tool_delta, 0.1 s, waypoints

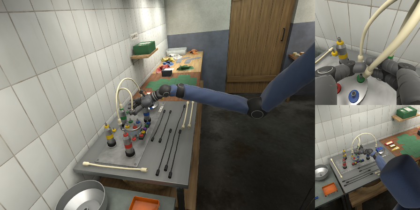R -242 522 951, -91 42 1, -1 -5 100, 2, tips 0 -14 156, 15 4 156, -15 17 161. Base. Camera 701, -5 47 88, 99 12 0

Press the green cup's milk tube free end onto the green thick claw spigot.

R495490515507497500498t500510495i500497498m500485493 B500500500
